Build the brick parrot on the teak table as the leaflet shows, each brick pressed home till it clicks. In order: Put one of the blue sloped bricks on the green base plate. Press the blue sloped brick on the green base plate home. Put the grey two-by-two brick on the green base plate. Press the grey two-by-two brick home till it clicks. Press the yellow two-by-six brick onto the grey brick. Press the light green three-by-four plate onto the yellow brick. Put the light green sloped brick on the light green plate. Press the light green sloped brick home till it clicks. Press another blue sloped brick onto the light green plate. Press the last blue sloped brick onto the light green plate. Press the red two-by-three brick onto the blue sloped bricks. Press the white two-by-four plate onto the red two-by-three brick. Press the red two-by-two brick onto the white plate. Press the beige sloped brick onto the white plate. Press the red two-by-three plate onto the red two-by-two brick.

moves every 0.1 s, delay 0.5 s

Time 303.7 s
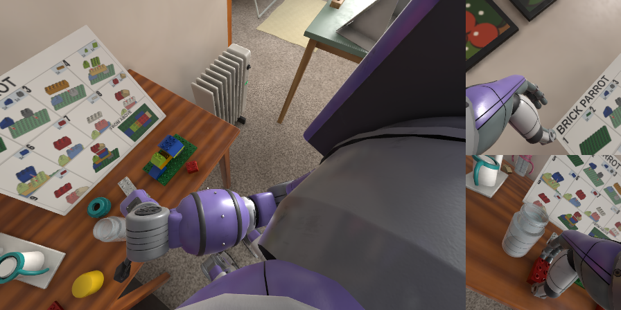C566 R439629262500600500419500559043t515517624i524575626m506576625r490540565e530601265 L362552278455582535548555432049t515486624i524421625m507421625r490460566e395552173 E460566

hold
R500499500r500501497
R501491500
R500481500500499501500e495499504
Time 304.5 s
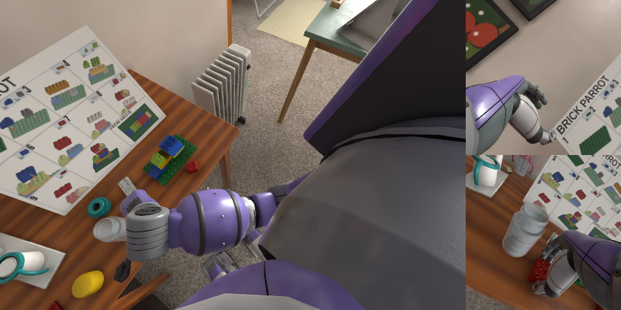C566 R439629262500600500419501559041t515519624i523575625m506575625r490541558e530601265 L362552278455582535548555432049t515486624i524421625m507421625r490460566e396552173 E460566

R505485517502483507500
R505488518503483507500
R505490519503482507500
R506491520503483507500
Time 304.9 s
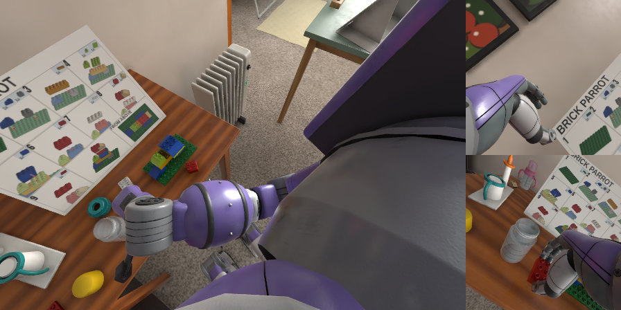C566 R439619263495600500412495548041t515519624i523575625m505575625r490542556e530601269 L362552278455582535548555432049t515486624i524421625m507421625r490460566e396552173 E460566

R506492521504483507500
R506493521506483507500e522479539
R506493522507483507500
R506493521506483505500
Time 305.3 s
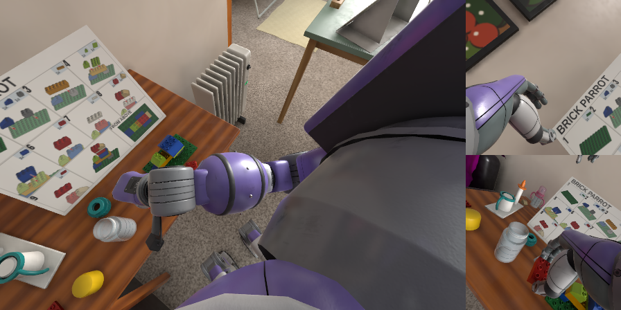C566 R441613270484599502404484523041t515519624i523575625m505575625r490543555e537599282 L362552278455582535548555432049t515486624i524421625m507421625r490460566e396552173 E460566

R505494521506484500500
R504494521507484495500
R503494521506483492500
R503494521504483491500
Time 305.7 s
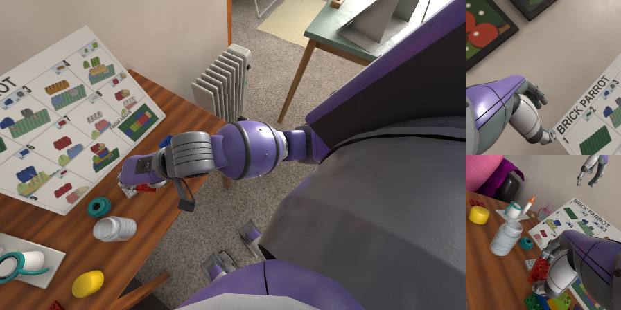C566 R443610279473596504404474496041t515519624i523575625m505575625r490543555e546592298 L362552278455582535548555432049t515486624i524421625m507421625r490460566e395552173 E460566

R504494522503483491500
R504494522502483492500
R504494522501483492500
R504495521500483491500
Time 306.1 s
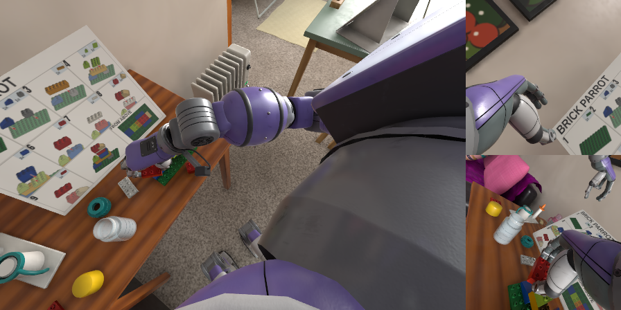C566 R445607288474596507408477470041t515519624i523575625m505575625r490543555e550581313 L362552278455582535548555432049t515486624i524421625m507421625r490460566e396552173 E460566

R503496522499483492500
R503497521499482492500
R503502519498482493500
R503508516497484494500
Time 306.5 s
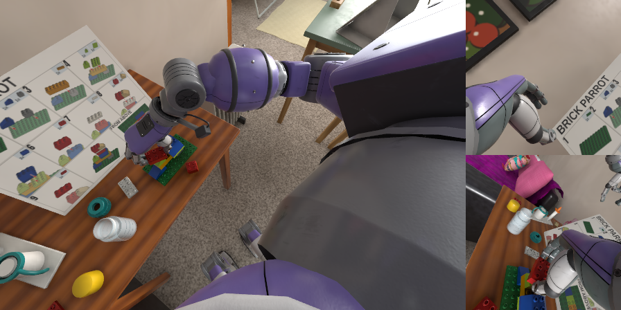C566 R447604298484599506416490446041t515519624i523575625m505575625r490543555e545569325 L362552278455582535548555432049t515486624i524421625m507421625r490460566e395552173 E460566

R501514510498489495500
R500516503
R500511500
R501504500501500500500
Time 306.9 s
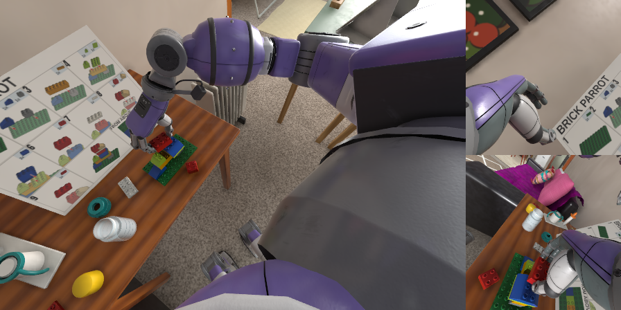C566 R449603307495600503433498426041t515519624i523575625m505575625r490543555e539562330 L362552278455582535548555432049t515486624i524421625m507421625r490460566e395552173 E460566

R500500500
hold
hold
hold
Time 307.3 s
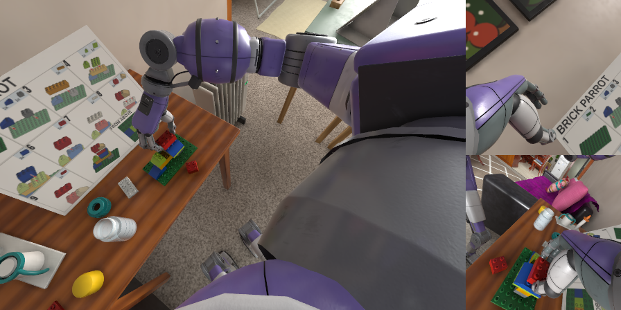C566 R450609310500600499443500418041t515519624i523575625m505575625r490543555e534562330 L362552278455582535548555432049t515486624i524421625m507421625r490460566e396552173 E460566

R500502501500499500500
R500504502
R500505501499499500500
R500506500
R500508500
R500510500
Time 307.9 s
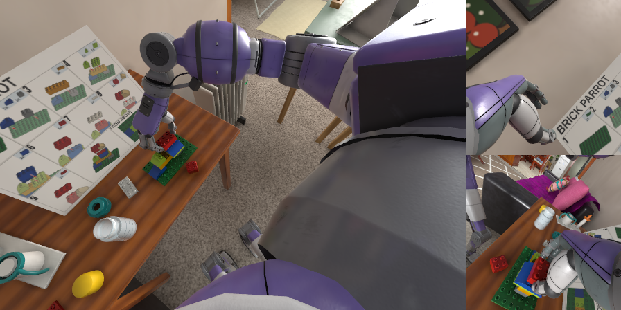C566 R450609310500600500443500418041t515519624i523575625m505575625r490543555e534563329 L362552278455582535548555432049t515486624i524421625m507421625r490460566e396552173 E460566

R500513500
R501515500
R501513500
hold
